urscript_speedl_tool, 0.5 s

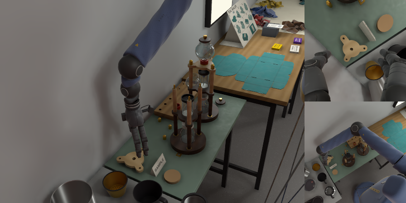R -124 839 946, 0 100 -1, 31 0 -95, 141, tips 0 -83 177, 15 81 178, -15 81 178. Base. Camera 946, -4 56 83, 100 7 0

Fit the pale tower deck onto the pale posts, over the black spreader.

speedl(in_tool([-0.035, -0.003, 0.120, -0.01, 0.03, -0.24]), a=5)
rq_move(18)
set_thumb([0.000, 0.000, 0.000])
set_index([0.000, 0.000, 0.000])
set_middle([0.000, 0.000, 0.000])
set_base([0.000, 0.000, 0.000])
